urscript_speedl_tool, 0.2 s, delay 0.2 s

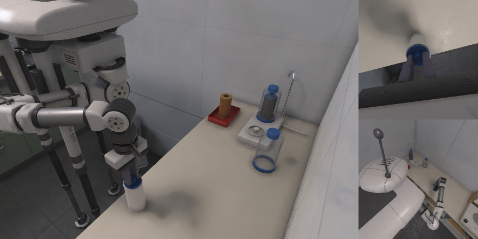R -142 518 437, 0 100 0, -62 0 -78, 20. Base. Camera 658, 0 58 82, 100 0 0

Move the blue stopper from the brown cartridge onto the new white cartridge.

speedl(in_tool([-0.002, -0.001, 0.000, 0.01, 0.02, 0.00]), a=5)
rq_move(119)
set_base([0.000, 0.000, 0.00])
